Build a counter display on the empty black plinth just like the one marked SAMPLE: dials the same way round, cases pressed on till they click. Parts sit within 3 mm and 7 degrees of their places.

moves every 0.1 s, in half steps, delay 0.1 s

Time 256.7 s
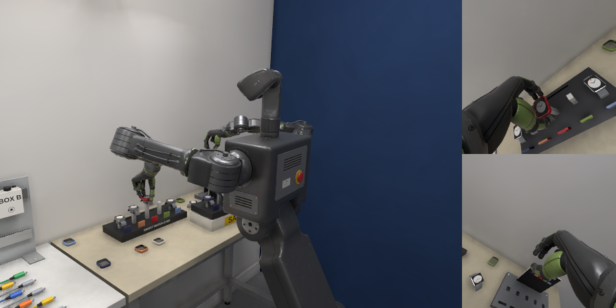C512 R477586665471593522427463557016t515531625i524562625m506562625r490540566l478539559e585559646 L413625599501600500575499434058t515491624i524418626m506418625r490458558l478459552e421549511

Lt500498500l500501504
Li500501500m500501500r500500504l500500502
L501498497r500500502l500500502
Lr500500502
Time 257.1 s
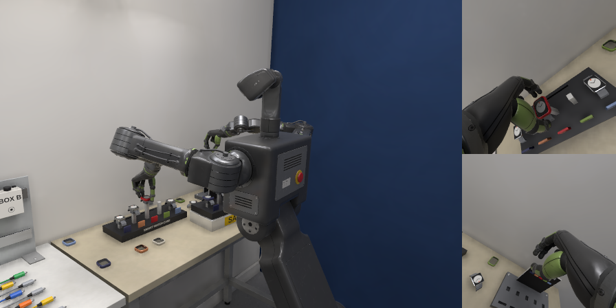C512 R477586665471593522427463557016t515531625i524562625m506562625r490540566l478539559e585559646 L413625599501600500575499434060t515491624i524416625m506416625r490459564l478461558e421549511

hold
L501496497r500500501l501500501
L501488497l501500501
L501478497
L502470495
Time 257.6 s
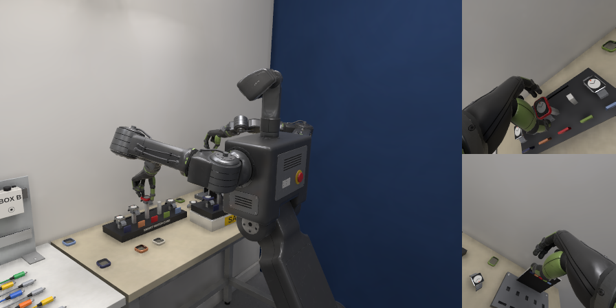C512 R477586665471593522427463557016t515531625i524562625m506562625r490540566l478539559e585559646 L413623599501600500575499434060t515491624i524416625m506416625r490459566l479461559e421548510

L500468491
L501470484
L504474473e500476482
L507476453e495476464
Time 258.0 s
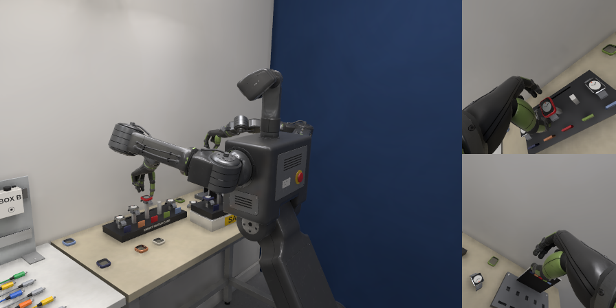C512 R477586665471593522427463557016t515531625i524562625m506562625r490540566l478539559e585559646 L413617596501600500575499434060t515491624i524416625m506416625r490459566l479461559e421544507

L510478432500498500500e490478442
L510484411
L513490399500498500500
L514496396500498500500
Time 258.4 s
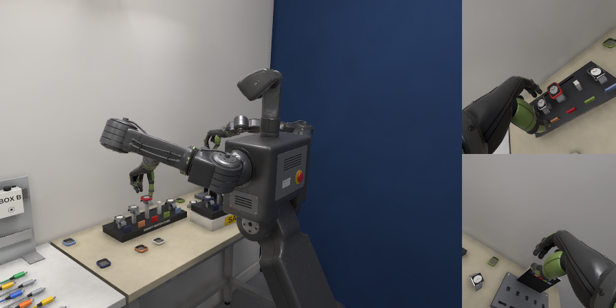C512 R477586665471593522427463557016t515531625i524562625m506562625r490540566l478539559e585559646 L416614579501600500576500435060t515491624i524416625m506416625r490459566l479461559e419540491

L514502398
L514510405500498500500e501506416
L512518415
L510526427
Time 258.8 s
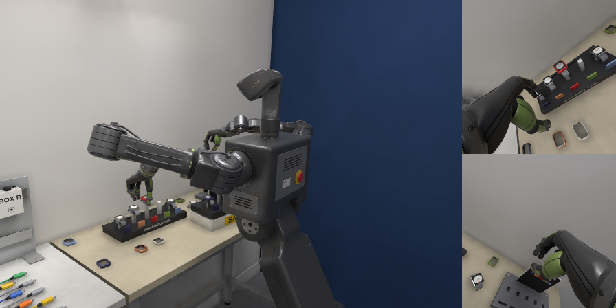C512 R477586665471593522427463557016t515531625i524562625m506562625r490540566l478539559e585559646 L418616559500600501577501436060t515491624i524416625m506416625r490459566l479461559e419542472

L510536436497498499500
L508546446e500544457
L506556454500498500500e499552460
L505566461
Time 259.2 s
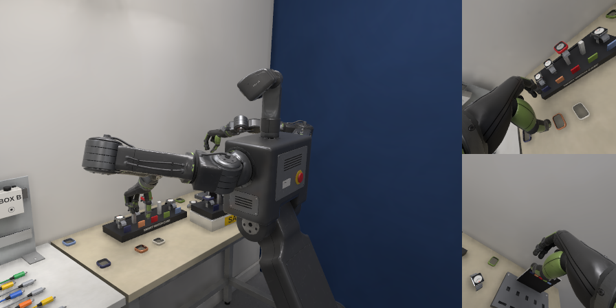C512 R477586665471593523427463557016t515531625i524562625m506562625r490540566l478539559e585559646 L420626548500600500577500437060t515491624i524416625m506416625r490459566l479461559e419551462

L507572469
L505570479e498554492
L502564487500498500500
L501550493
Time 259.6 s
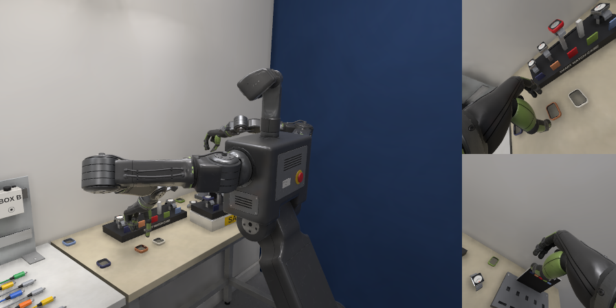C512 R477586665471593523427463557016t515531625i524562625m506562625r490540566l478539559e585559646 L421641543501600500578500437060t515491624i524416625m506416625r490459566l479461559e419561460

L501538497
L502526499
L502516499
L501508497
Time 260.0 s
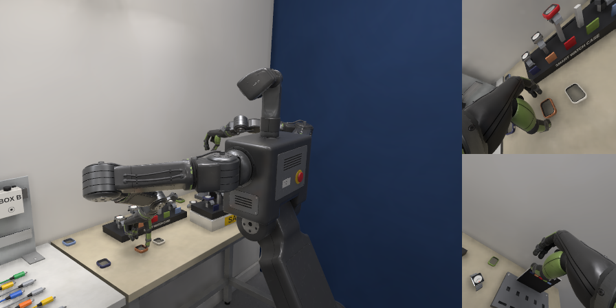C512 R477586665471593523427463557016t515531625i524562625m506562625r490540566l478539559e585559646 L421647543501600500578500437060t515491624i524416625m506416625r490459566l479461559e419565461

L501500497
hold
hold
L502498499
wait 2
L503500501
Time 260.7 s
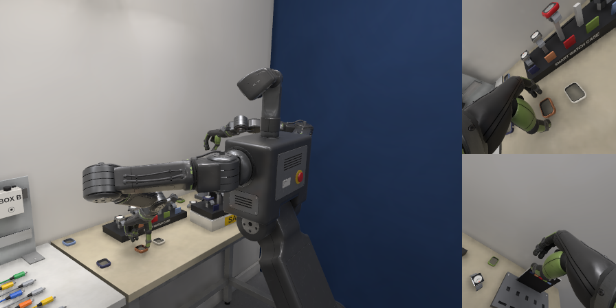C512 R477586665471593523427463557016t515531625i524562625m506562625r490540566l478539559e585559646 L421648543500600500578500437060t515491624i524416625m506416625r490459566l479461559e419565461

hold
hold
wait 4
L499504498
L499512498500502500500
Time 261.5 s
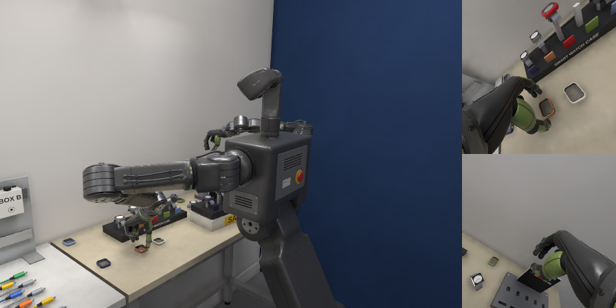C512 R477586665471593523427463557016t515531625i524562625m506562625r490540566l478539559e585559646 L421648543500600500578500437060t515491624i524416625m506416625r490459566l479461559e419565462

L499520498
L501522497
L501518497
L502512499
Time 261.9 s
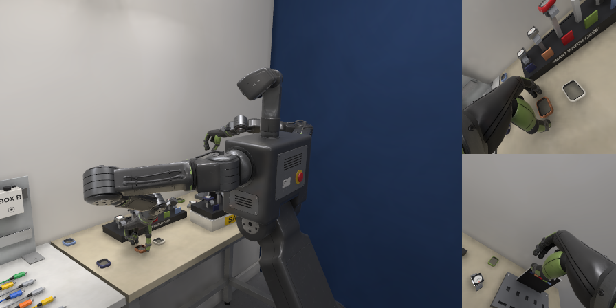C512 R477586665471593523427463557016t515531625i524562625m506562625r490540566l478539559e585559646 L420652543501600500577500437060t515491624i524416625m506416625r490459566l479461559e418568463

L502506499
hold
hold
Lt500495500i500505500m500505500
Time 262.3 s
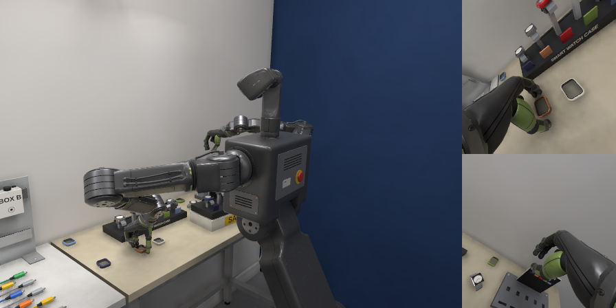C512 R477586665471593523427463557016t515531625i524562625m506562625r490540566l478539559e585559646 L421654544500600500577500437060t515491624i524416625m506416625r490459566l479461559e418569463

hold
Lt500495500i500505500
Lt500496500i500505500m500505500
Lt500496500i500505500
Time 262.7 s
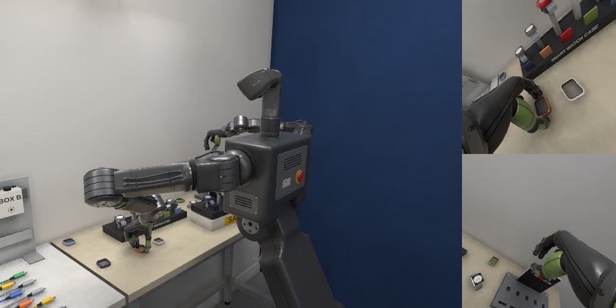C512 R477586665471593523427463557016t515531625i524562625m506562625r490540566l478539559e585559646 L420654544500600500577500437050t515486624i524420625m506422625r490459566l479461559e418569463

Lt500496500i500505500m500505500
Lt500496500i500505500m500504500
Lt500501500i500505500m500501500
Li500505500m500499500
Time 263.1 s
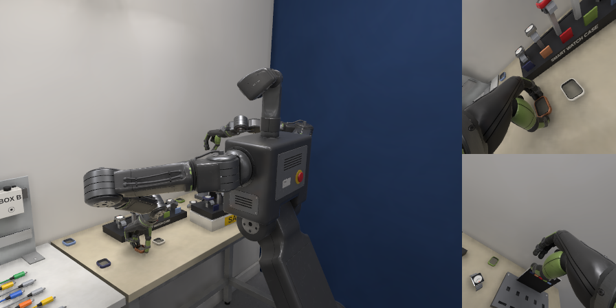C512 R477586665471593523427463557016t515531625i524562625m506562625r490540566l478539559e585559646 L421654544500600500577500437043t515484624i524425626m506425625r490459566l479461559e418569463

L501500497t500498500i500501500m500501500
Lt501490499i500503499m500504499r500500499l500500499
Lt501485498i499505499m500507499r500500497l500500497
Lt501485497i499507498m500507498
Lt501485498i499508499m500508498r500500497l501500497
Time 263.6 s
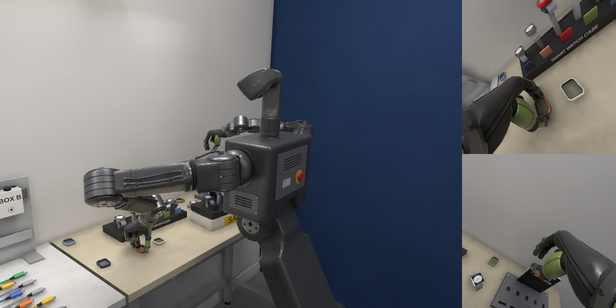C512 R477586665471593523427463557016t515531625i524562625m506562625r490540566l478539559e585559646 L421654543500600500577500437041t515482624i524426625m506426625r490459564l479461557e418569463

Lr500500497l501499498
Ll501499498
Lr500500497l500500498
L501494497
